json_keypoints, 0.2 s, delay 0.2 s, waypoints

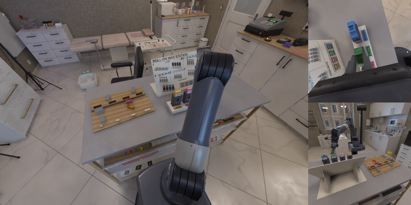R 523 -403 1079, 0 -34 -94, -100 0 0, 21. Base. Head -18 48. Camera 16 127 1575, 64 -21 -74, -32 -95 0
{"arm": {"points": [522.3, -362.3, 1191.3, 543.4, -403.4, 1078.7, 502.4, -403.6, 1078.5]}, "base": [0.0, 0.0, 0.000], "head": [-0.322, 0.831]}

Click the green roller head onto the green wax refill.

{"arm": {"points": [522.1, -361.7, 1190.6, 533.0, -403.4, 1078.1, 513.0, -403.7, 1078.1]}, "base": [0.0, 0.1, 0.001], "head": [-0.313, 0.833]}
